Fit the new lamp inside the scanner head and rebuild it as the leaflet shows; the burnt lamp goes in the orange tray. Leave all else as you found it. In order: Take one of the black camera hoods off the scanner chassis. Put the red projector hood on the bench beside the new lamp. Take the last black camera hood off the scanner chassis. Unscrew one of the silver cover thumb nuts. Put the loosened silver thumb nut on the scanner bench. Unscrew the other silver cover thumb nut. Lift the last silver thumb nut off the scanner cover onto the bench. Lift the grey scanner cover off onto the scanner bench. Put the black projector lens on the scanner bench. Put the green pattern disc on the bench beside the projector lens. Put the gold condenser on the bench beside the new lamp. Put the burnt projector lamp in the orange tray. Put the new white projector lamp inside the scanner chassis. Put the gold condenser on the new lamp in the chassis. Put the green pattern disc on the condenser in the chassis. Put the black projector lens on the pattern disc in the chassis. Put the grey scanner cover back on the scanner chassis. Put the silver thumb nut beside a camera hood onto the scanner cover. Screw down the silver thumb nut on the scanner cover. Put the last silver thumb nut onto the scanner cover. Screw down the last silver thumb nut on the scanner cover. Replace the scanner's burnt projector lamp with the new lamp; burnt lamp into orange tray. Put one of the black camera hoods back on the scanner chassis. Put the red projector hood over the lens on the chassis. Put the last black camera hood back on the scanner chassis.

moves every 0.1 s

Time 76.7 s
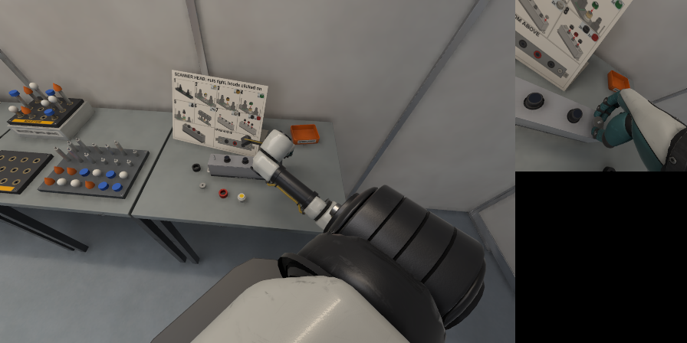C553 R514659380501600500519500598017t516529624i524561626m506561625r491541558l479541552e554625292 E459553

R498498499500443501500t502520494i498488496m499491497l500501499
R498498499500445501500t502522492i497487495m499490496r499501499l500501499
R498498499499450501500m500490496
R498498499499454501500i497486495r499501499
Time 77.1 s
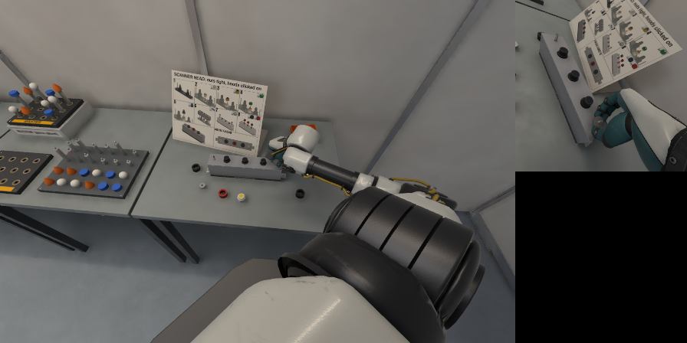C553 R514659379501600500445501584016t516530624i523561626m505561625r490542556l478542551e580604299 E459553

R499498499499460501500t501521493r500502499
R499498499500466501500
R499498499500469500500
R500498499499469500500t501518494i499489496m500492496
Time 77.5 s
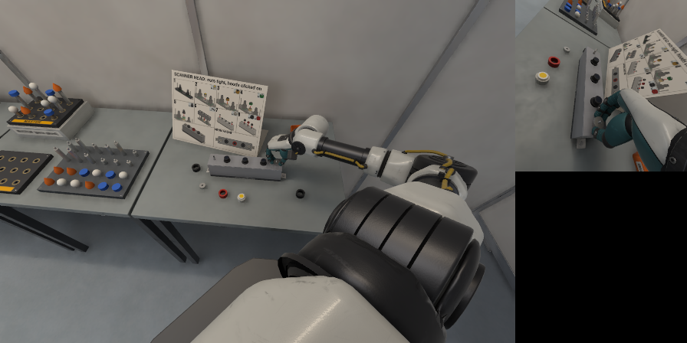C553 R514659379500600500412500547016t515530624i524561626m506561625r490543556l478542551e585590308 E459553

R500498499499469500500t501515496i499490497m500493497
R500498499500468500500t501517495i498489497m500492497
R500498499500463500500t501516495i498490497m500493497
R500498499499458500500t501515495
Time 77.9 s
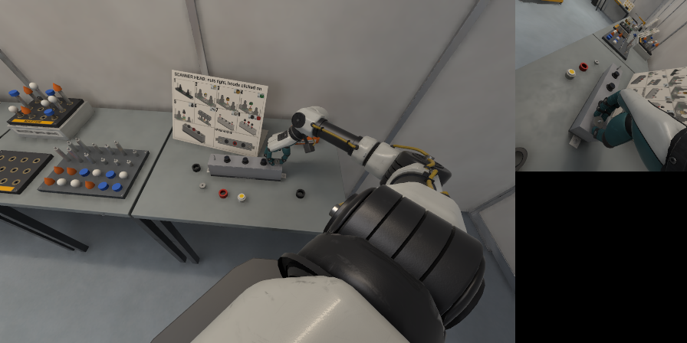C553 R514659379500600500400500498016t515530624i525561626m506561625r490543556l478542551e578594313 E459553

R500499499499454500500t501516495i498489496m500492497
R500499499500450500500
R500498498500455499500
R500498498500474499500t501518494i497488496m500491496
